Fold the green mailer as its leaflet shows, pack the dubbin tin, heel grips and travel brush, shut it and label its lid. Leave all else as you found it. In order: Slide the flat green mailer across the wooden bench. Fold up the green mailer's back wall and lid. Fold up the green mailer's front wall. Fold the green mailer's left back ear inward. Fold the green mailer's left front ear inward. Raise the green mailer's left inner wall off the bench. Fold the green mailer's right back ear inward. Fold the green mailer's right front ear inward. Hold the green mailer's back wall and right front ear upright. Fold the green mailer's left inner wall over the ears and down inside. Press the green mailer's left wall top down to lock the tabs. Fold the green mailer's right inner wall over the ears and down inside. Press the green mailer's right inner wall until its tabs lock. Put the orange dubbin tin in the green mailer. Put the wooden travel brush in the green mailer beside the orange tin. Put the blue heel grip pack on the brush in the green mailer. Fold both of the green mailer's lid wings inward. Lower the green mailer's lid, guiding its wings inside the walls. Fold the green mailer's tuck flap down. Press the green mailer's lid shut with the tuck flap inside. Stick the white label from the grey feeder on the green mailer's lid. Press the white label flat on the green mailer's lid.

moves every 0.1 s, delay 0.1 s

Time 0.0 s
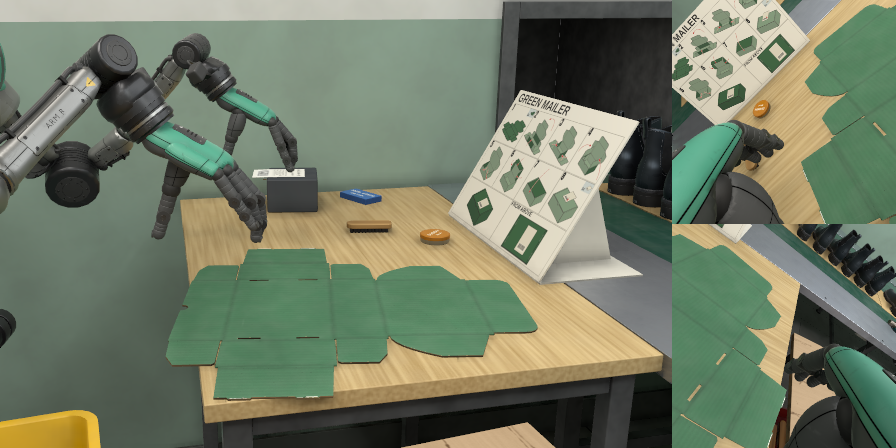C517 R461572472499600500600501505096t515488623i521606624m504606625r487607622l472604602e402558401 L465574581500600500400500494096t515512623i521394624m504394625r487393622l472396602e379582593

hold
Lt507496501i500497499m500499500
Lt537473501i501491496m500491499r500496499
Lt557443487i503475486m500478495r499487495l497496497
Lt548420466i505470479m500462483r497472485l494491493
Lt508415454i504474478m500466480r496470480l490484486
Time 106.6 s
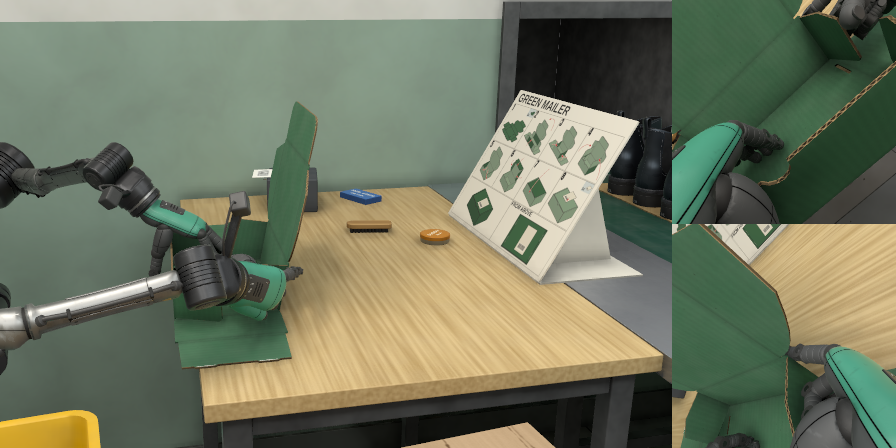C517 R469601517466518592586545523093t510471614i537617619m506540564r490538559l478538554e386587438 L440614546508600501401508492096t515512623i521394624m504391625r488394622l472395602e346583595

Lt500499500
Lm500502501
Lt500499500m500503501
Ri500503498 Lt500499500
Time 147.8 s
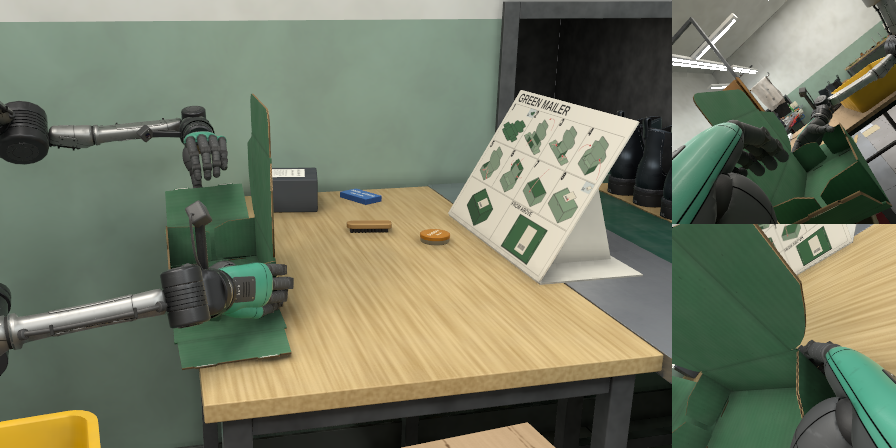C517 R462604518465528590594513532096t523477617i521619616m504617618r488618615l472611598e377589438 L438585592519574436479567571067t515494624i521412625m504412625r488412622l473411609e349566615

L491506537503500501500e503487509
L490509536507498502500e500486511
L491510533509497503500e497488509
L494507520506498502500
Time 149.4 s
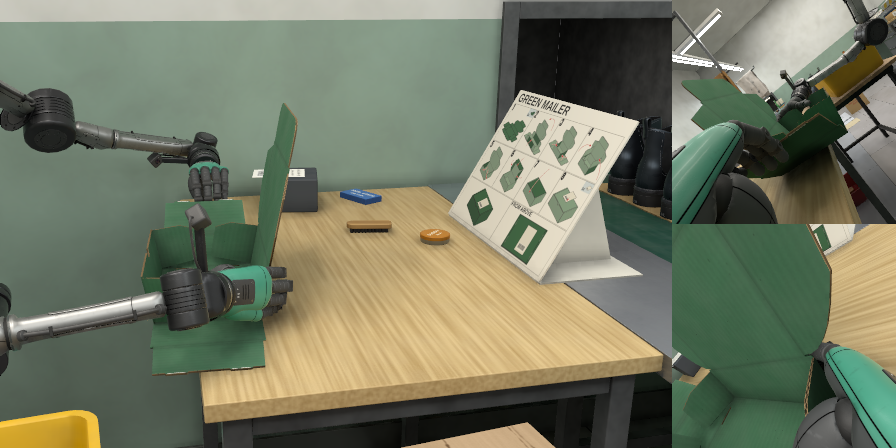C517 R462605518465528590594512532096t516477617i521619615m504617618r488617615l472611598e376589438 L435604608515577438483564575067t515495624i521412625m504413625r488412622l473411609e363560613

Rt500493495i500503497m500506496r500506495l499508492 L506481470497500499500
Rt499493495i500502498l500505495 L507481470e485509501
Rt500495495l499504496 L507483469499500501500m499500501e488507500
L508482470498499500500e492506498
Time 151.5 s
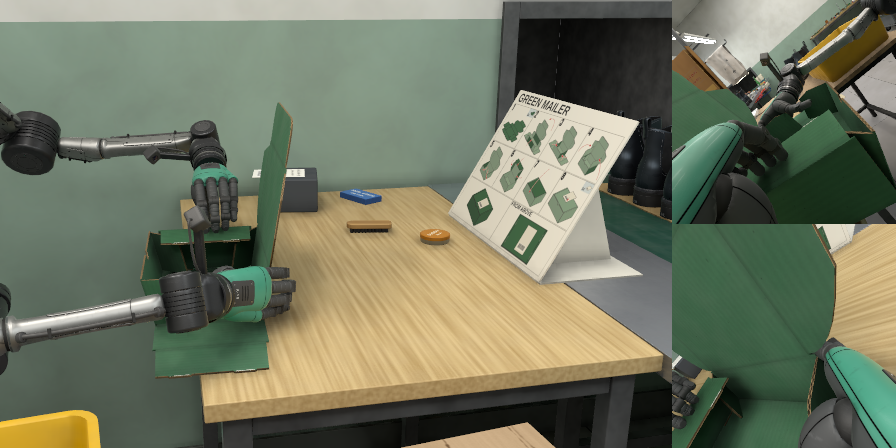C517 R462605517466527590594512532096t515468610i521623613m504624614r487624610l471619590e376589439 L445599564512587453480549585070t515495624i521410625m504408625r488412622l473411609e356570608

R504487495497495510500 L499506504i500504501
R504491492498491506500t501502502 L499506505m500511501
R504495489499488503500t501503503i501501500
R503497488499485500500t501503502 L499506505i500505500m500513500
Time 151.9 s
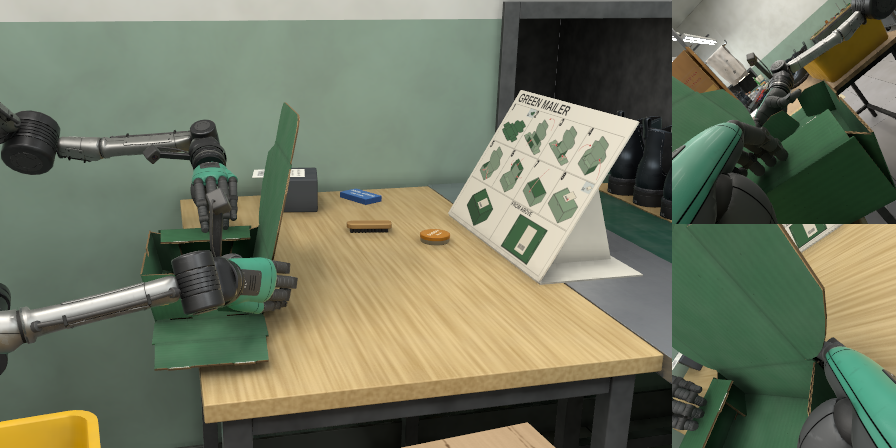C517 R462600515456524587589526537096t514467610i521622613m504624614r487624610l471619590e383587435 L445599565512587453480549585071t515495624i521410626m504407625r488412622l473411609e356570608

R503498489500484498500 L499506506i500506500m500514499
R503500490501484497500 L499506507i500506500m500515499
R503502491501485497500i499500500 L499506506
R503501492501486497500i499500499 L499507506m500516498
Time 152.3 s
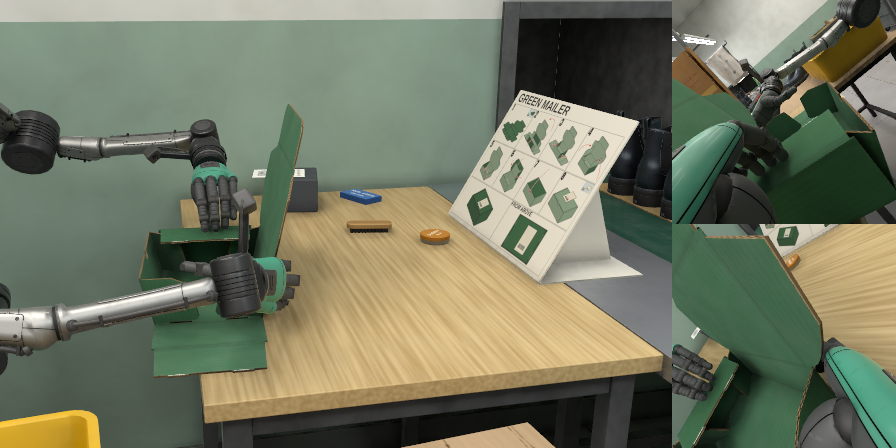C517 R463599510439524575579525556096t515469612i522623613m504624614r487624610l471619590e394584435 L445599566512587453481549585071t515495624i521411625m504407626r488412622l473411609e356570608

R502501495501491498500 Lm500517498
Li500506500m500518498
Lm500518498
Lm500519498
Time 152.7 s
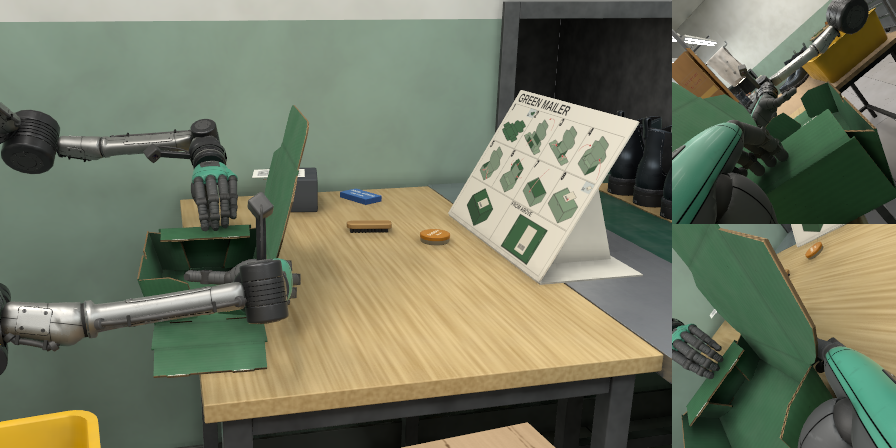C517 R463600507430525567571522567096t515469612i521623612m504624614r487624610l471619590e400582436 L445599566512587453481549585070t515495624i521411625m504408625r488412622l473411609e356570609

Lm500519498
R500500501 Lm500519498
R499500501 L499508505m500520498
R498500500500500499500 L499508506
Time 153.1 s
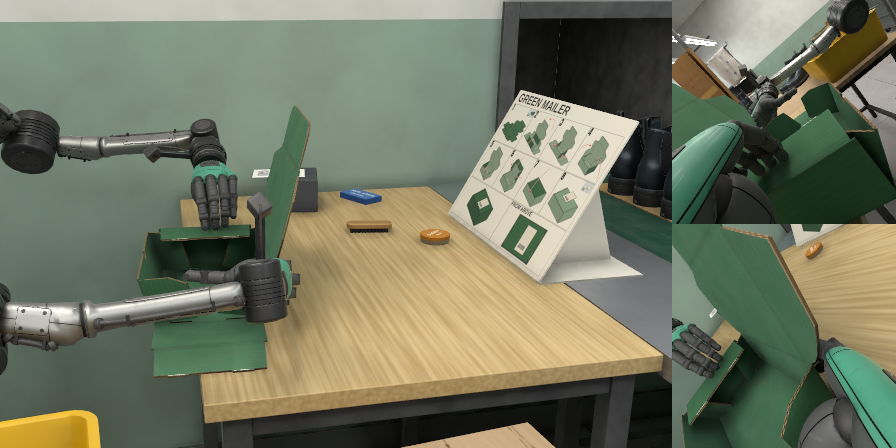C517 R463600507430525567571522567096t515469612i521623612m504624614r487624610l471619590e400582436 L445599566512587452481549585069t515495624i521412625m504409625r488412622l473411609e356570609

R497500500 L499508507m500521498
R496500500i500499501 L499509507
R496501500 L499509507m500521498
R496501500 L499509507m500521497
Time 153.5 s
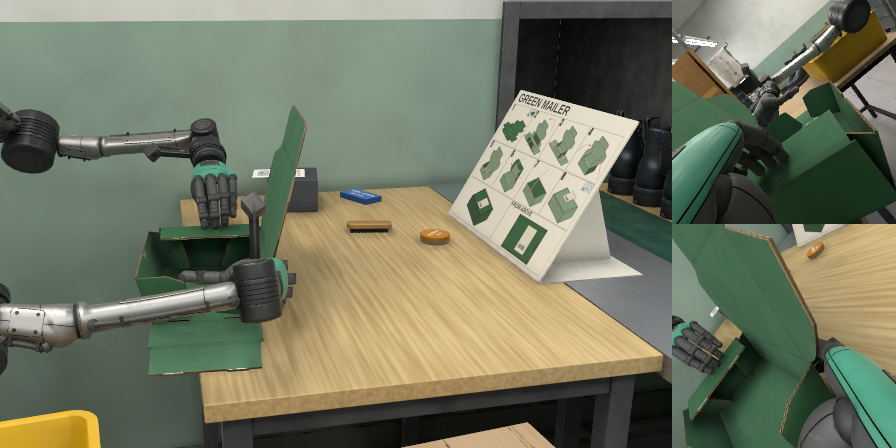C517 R461600507430526567571521567096t515469612i521624612m504624614r487624610l471619590e398583435 L445598567512587452481549585068t515495624i521413625m504410625r488412622l473411609e356570609

R496501501501500500500 L499509507
R496501501 L499509507i500504501m500521497
hold
Ri500498501 Li500503501m501521498
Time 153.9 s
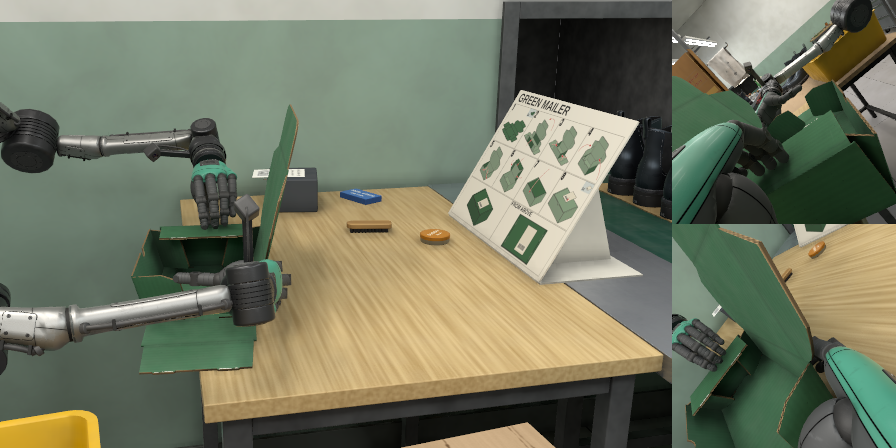C517 R459600507430525567572520567096t515469612i521624612m504624614r487624610l471619590e396583434 L444599568512587452481549585067t515495624i521413626m504411625r488412622l473411609e356570609

Li500503500
hold
R502500501500499499500
R508501500500499496500i500498502 Li500502500
R514503499501498493500
R514504500503497488500i500499500
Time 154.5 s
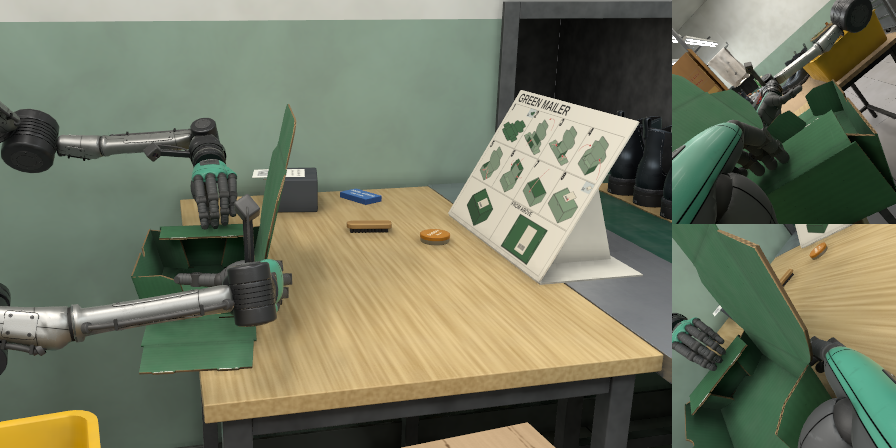C517 R461600506430527567572518567096t515469612i521623613m504624614r487624610l471619590e397583435 L445598568512587452481549585067t515495624i521413626m504412625r488412622l473411609e356570609

R511506501504496483500i500501499 Li500501499
R510506501504496481500
R509506501503496481500
R509506501503496481500 Li499500500
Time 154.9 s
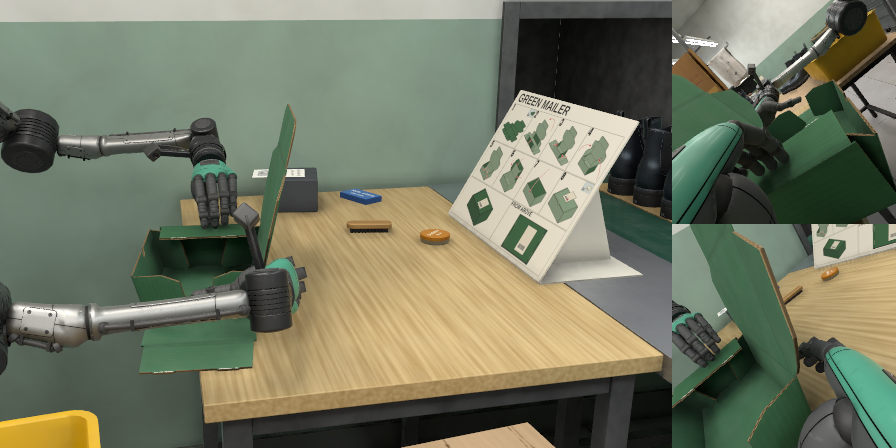C517 R466603506434538565570499572096t515469612i521623613m504624614r487624610l471619590e401582438 L445598568512587452481549585067t515495624i521414625m504412625r488412622l473411609e356570609

R509507500504496481500
R509507500504496482500
R508507500504496483500 Li500499501
R505504501502498489500
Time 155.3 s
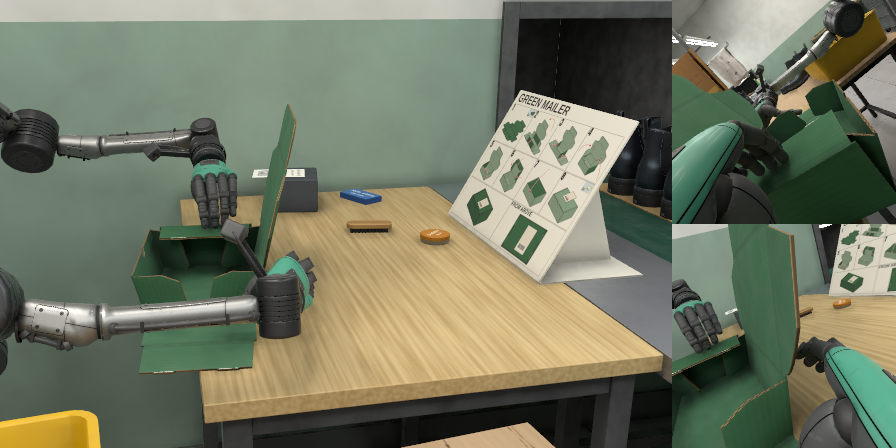C517 R469606506443552563562477575096t515469612i521623613m504624614r487624610l471619590e404582440 L445598568512587452481549585067t515495624i521413625m504412625r488412622l473411609e356570609

hold
Lm500521497
R501500501500500500500
hold
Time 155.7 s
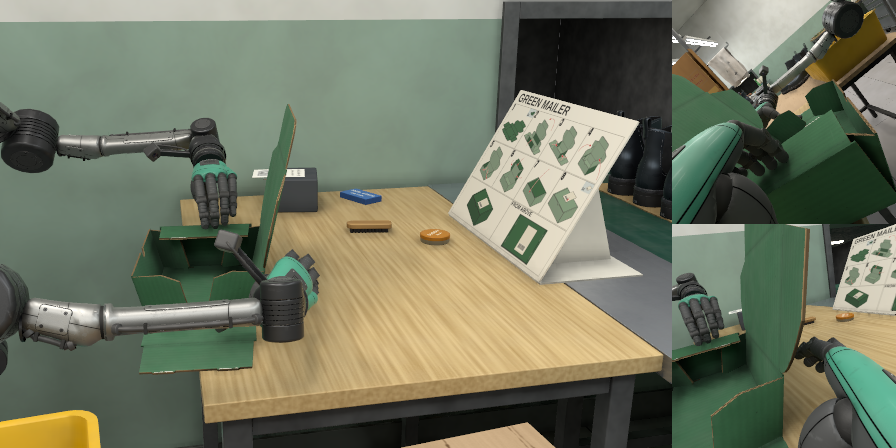C517 R471607506447556563557469576096t515469612i521623613m504624614r487624610l471619590e404582441 L445598568512587452481549585068t515495624i521412626m504411625r488412622l473411609e356570609

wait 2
Rt500502502i500498502m500499501 Li501500499
Rt500507505i500493506m500494504r500497503l499500500
Rt501512508i500486510m500488508r500492506l500496504
Rt498515508i500486508m500488508r500491507l501491508
Rt500511506i500489505m500488507r500490507l500491507
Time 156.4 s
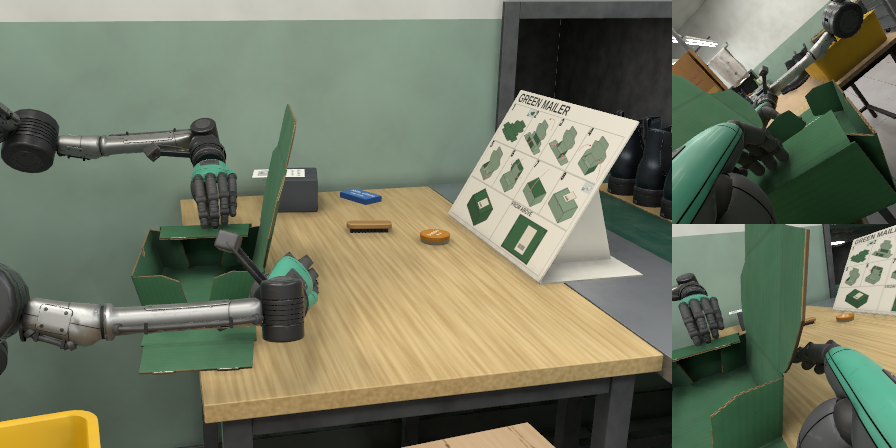C517 R471607506447556563557469576096t515476617i521617619m504618618r487621613l471617592e404582441 L445598568512587452481549585068t515495624i521412625m504412625r488412622l473411609e356570609

Rr500491505l501490507
Rr500492504l500495504
Rl501496503
R500501501l500498501
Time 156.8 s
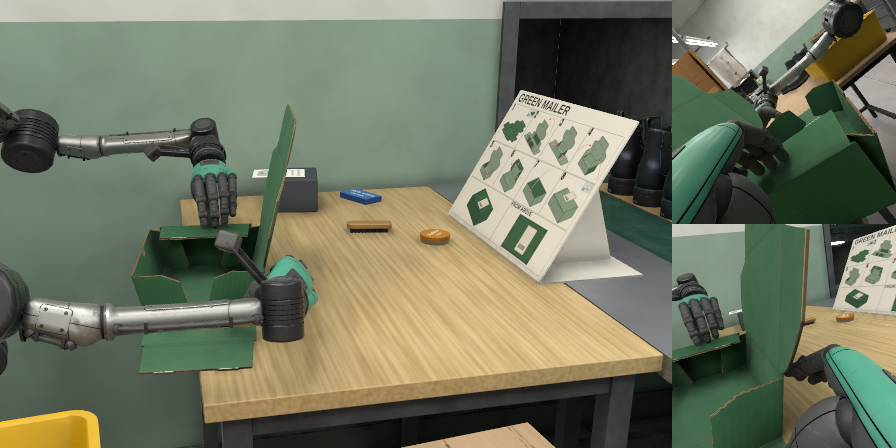C517 R471607506447556563557469576096t515487623i521602625m504607625r488609621l472606601e404582441 L445598568512587452481549585068t515495624i521412625m504412625r488412622l473411609e356570609

R496504502
R492506503
R492507503l499503499 Lm500521496
R494508502
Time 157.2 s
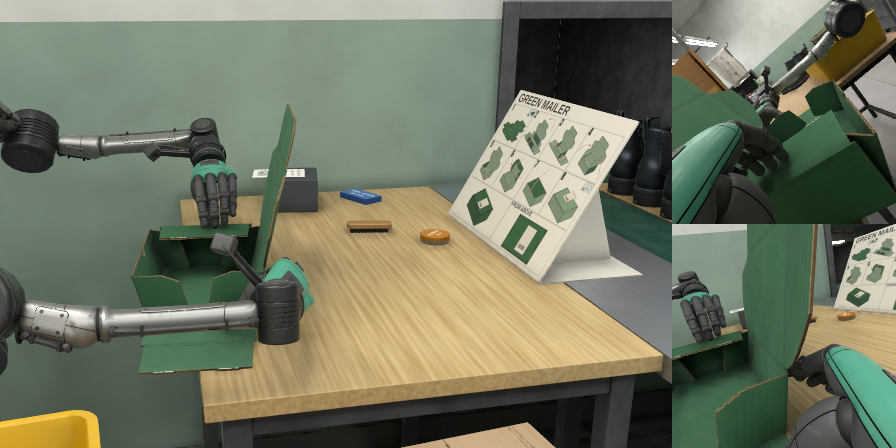C517 R469608506447556563557469576096t515487623i521602626m504606625r488607622l473601604e402583441 L445598568512587452481549585068t515495624i521412625m504412625r488412622l473411609e356570609

R497508502
R499508502i500505498
hold
Rt495500500 Lm501520497
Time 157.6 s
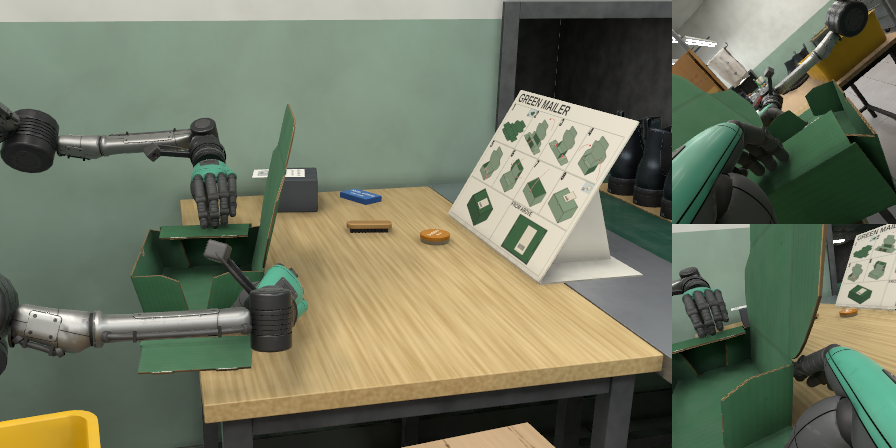C517 R467611507447556563557469576096t519488623i521602625m504606625r488607622l472604602e401583441 L444598568512587452481549585067t515495624i521412625m504412625r488412622l473411609e356570609

R500504501t493500500i500504499
Rt492500500 Lm501520498
Rt491500499
R499504502501498500500t490500499
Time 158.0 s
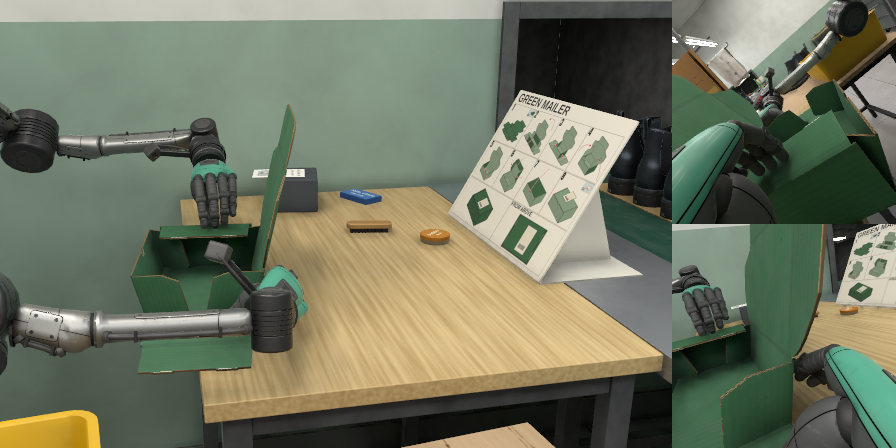C517 R467611507446556563557470576096t520488623i521606624m504606625r488607622l472604602e401583441 L445598568512587452481549585068t515495624i522412625m504412625r488412622l473411609e356570609

R499505503501496499500t489499499
R499505503500495499500t488499499
R499505503500496499500t487499499
R498505503501496499500t486499498i500499500
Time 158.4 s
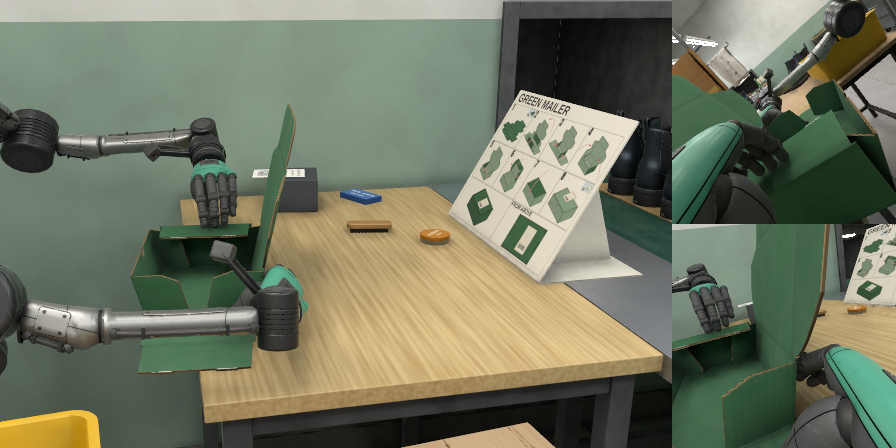C517 R467611507443556560553470579096t520488623i521607624m504606625r488607622l472604602e403582442 L444598568513587452481549585068t515495624i522412625m504412625r488412622l473411609e356570609

R498505503501496499500t485499498
R498505503501495499500t484499498i501499501
R498505502501495499500t483500498i502499501
Rt482499498
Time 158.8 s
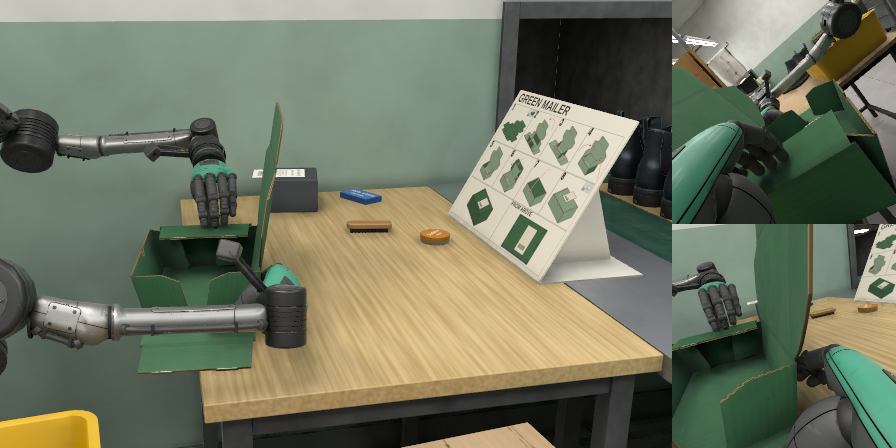C517 R466611508439556556549470582096t520488623i520607624m504606625r488607622l472604602e406581443 L444598568513587452481549585068t515495624i522412625m504412625r488412622l473411609e356570609

Rt481499498
Rt480499497i502497501
Rt480499497
Rt479499497i502497501
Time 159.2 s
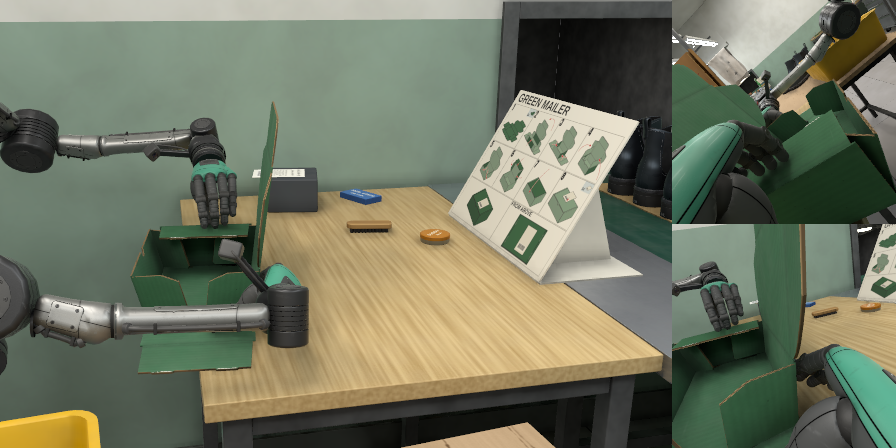C517 R466611508439556556549471582096t519488623i520606624m504606625r488607622l472604602e407581443 L444598568513587452481549585068t515495624i522412625m504412625r488412622l473411609e356570609

Rt479499497i503498501 L500509504
Rt478500497 L499509505
L499508506
Rt479499497 L499508506
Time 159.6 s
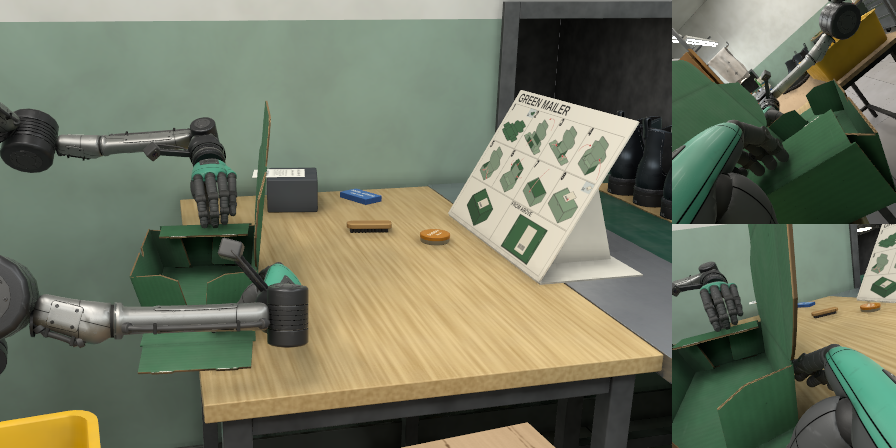C517 R466611508439556556549471582096t518488623i521605624m504606625r488607622l472604602e406581443 L444598569513587452481549585068t515495624i522412625m504411625r488412622l473411609e356570609

L500508506m501521498
Rt479499496 L500508506
R499506501502498498500i501499500
R499506502502497498500t476499495
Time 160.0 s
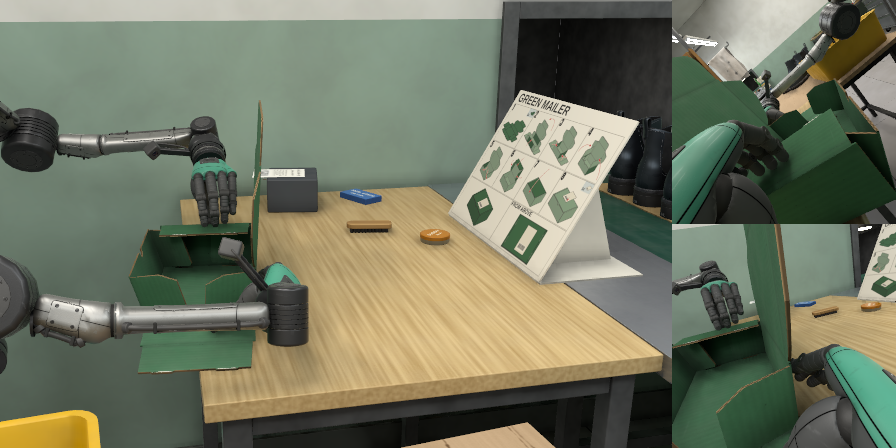C517 R466611508439556556548471583096t518488623i522605625m504606625r488607622l472604602e407581443 L444598570512587452481549585068t515495624i522412625m504411626r488412622l473411609e356569609

R499506502502496498500
R499506501501496498500t475499494i500502499 Lm500522497
R499507501501495498500t475499495i500503499
Ri501504499
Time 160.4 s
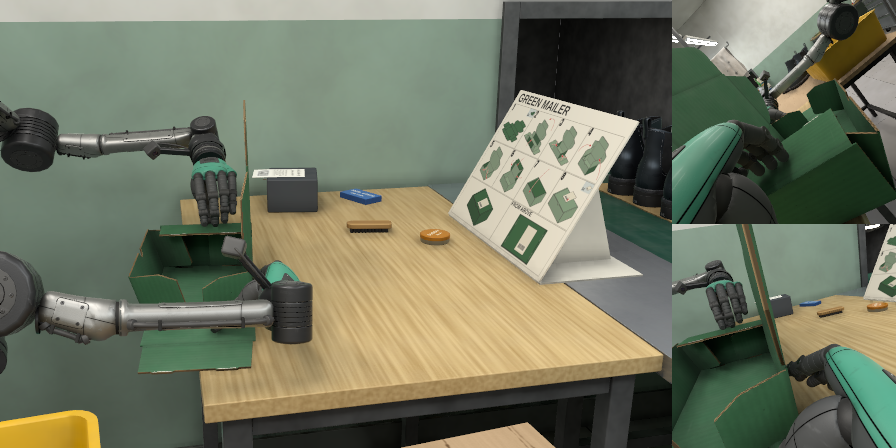C517 R465610508437556553546471584096t516488623i521602625m504606625r488607622l472604602e408581444 L444598570512587452481549585068t515495624i522412625m504411626r488412622l473411609e356569610

R499508502502497498500t478499495i501504499 L500509504m501521496
Rt478498495i501503499
Lm501521496
Rt479498495
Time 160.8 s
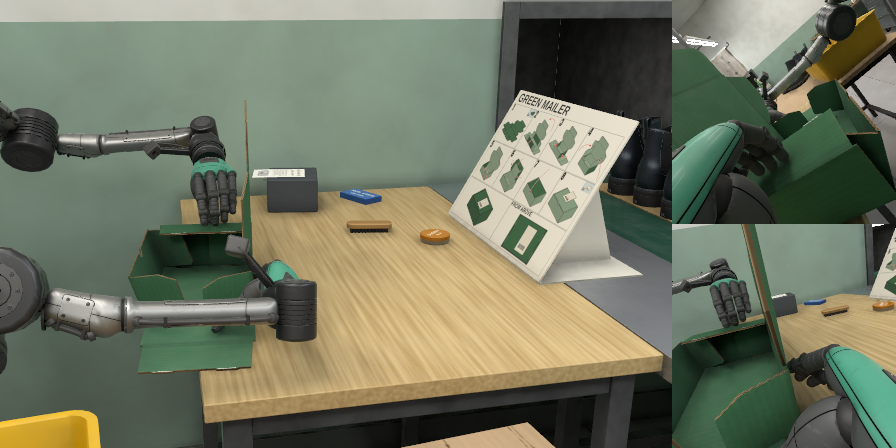C517 R465611508435556552543471585096t516488623i521607624m504606625r488607622l472604602e409580445 L444598570513587452481549585067t515495624i522412625m504412625r488412622l473411609e356569610

Ri501500500 Lm501520497
Rt480498495
hold
R502507502502498498500i501499500 L500510504
R505507503502497498500t480498496i501498501 L501510505503498502500
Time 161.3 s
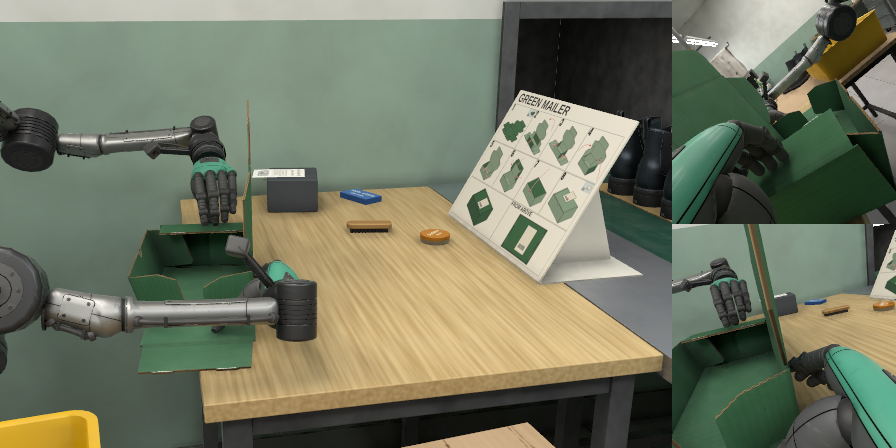C517 R465611508435556551543471586096t517488623i521608624m504606625r488607622l472604602e409580445 L444598570513587452481549585067t515495624i522412625m504413625r488412622l473411609e356569610

R508507504503496498500t482498496 L502510505503497502500m501519498
R510507505503496499500 L503510505502496502500m500519498
R512506507502496499500t482499497i500498501 L504510506502496502500
R513505507502495498500t485500498 L504510506503496502500m499518498
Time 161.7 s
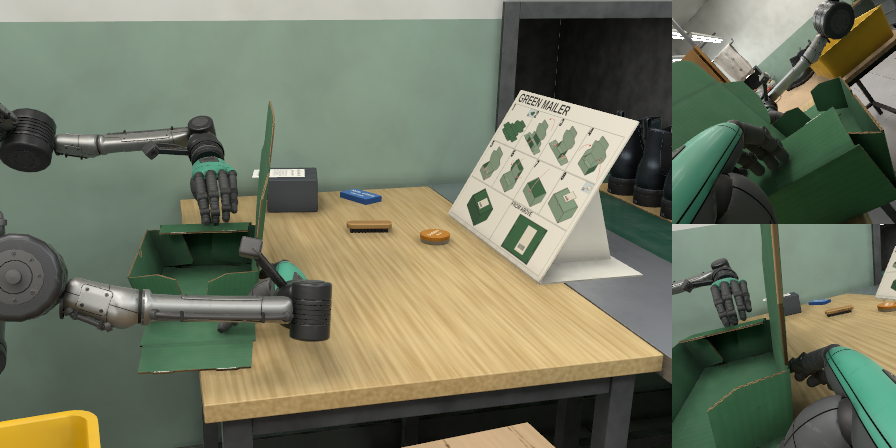C517 R468611510433556549540471587096t520484622i522606624m504606625r488607622l472604602e414577448 L445598571514587453478550584067t515495624i522412625m506413625r488412622l473411609e355569610

R513505506502495498500t486502499i499500500 L504510505503496503500m498517498
R512505506502496498500t485504500 L504510504502496503500
R510504505502496498500t482505500 L504510504502496502500m498515499
R508504505t483505500 L504509504503496502500
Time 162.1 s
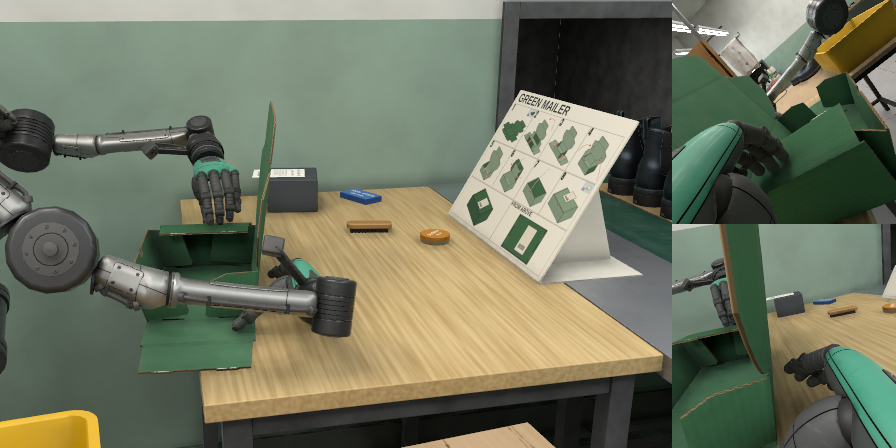C517 R472611512431556545535471589096t521483622i521606624m504606625r488607622l472604602e422571453 L446598571516587453474549583065t515495624i522412625m505417624r488412622l473411609e354570610

R506504503t484506500 Lm499511500
R504504501501502499500t484506500 Lm499510500
R503504499502504499500t484507500 Lm499508500
R503504499502505498500t486507501 Lm499506501
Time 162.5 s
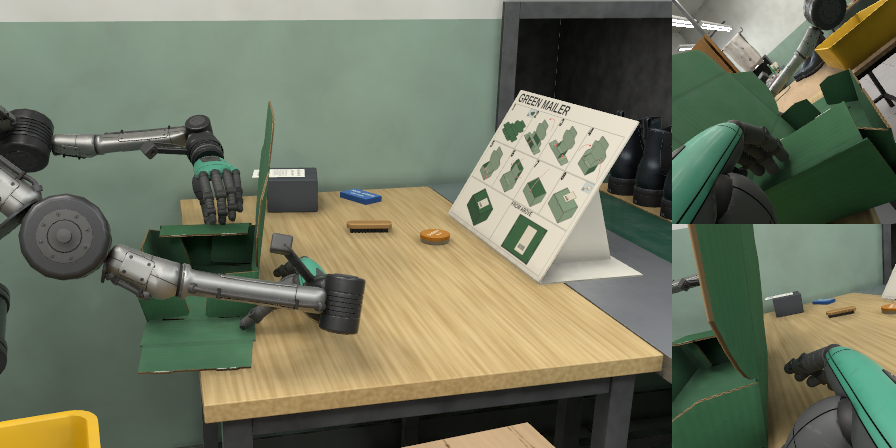C517 R474611512431556546535471589096t520485622i521606624m504606625r488607622l472604602e425568456 L446598572517587454472549583064t515495624i522412625m504418624r488412622l473411609e353570610

R503505499502505499500t487507501 Lm499505501
R502505500502505499500t488508501 Lm499504501
L502509502m499504501
Rt488508501 Lm499503501
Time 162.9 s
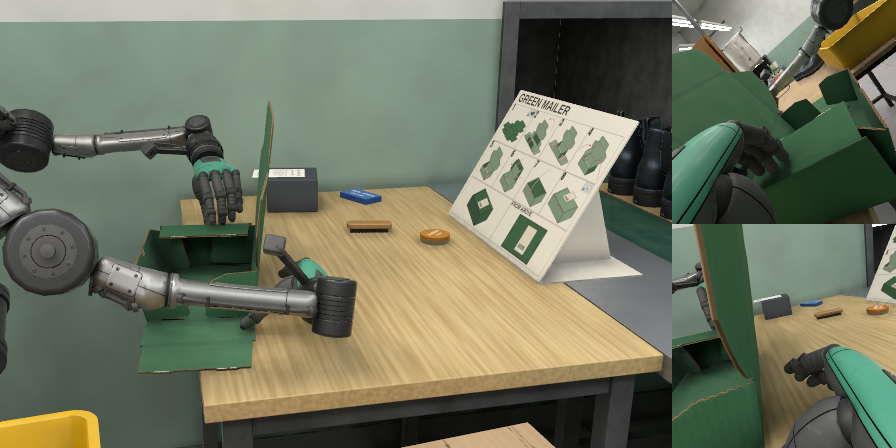C517 R475611512435557550541471586096t520486622i521606624m504606625r488607622l472604602e422572453 L446598572517588455472548583065t515495624i522412625m504417625r488412622l473411609e353570610

R501505502t489509501 Lm499502501
Lm499502502
Rt489509501 Lm498501502
R500504502t489506501 Lm498501502
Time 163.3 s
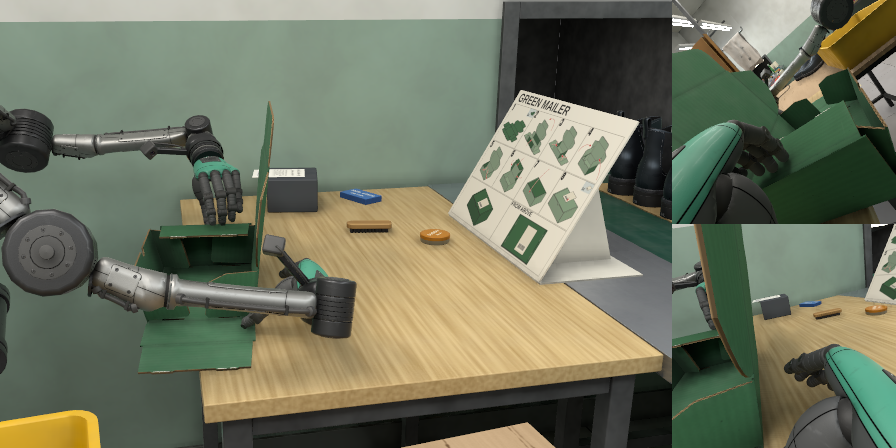C517 R475611512435557550541471586096t520490623i521606624m504606625r488607622l472604602e421572453 L446598572517588455472548583066t515495624i522412625m504415625r488412622l473411609e353570610

Rt489503500 Lm498500502
Rt490502499
Lm499500501
Lm499500501
Rt492502500 Lm499500501
